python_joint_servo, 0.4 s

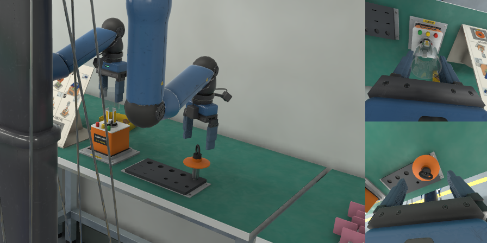R joints -3 -7 111 0 -104 -160, 388 -200 148, -1 0 -100, -30 -96 0, 94. L joints -12 -4 119 0 -115 10, 391 150 208, 0 0 -100, 3 100 0, 58. Torso joints 832. Base. Camera -966 -957 765, 80 49 -34, 54 -84 7
right.servo_j([-0.055, -0.124, 1.938, -0.002, -1.819, -2.787])
right.gripper.move(0.094)
left.servo_j([-0.211, -0.066, 2.072, -0.004, -2.003, 0.176])
left.gripper.move(0.058)
torso.move(0.832)
base.move(0.000, 0.000, 0.000)

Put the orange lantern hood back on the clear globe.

right.servo_j([-0.049, -0.131, 1.812, 0.003, -1.679, -2.800])
left.servo_j([-0.209, -0.089, 1.949, 0.003, -1.866, 0.176])
left.gripper.move(0.054)
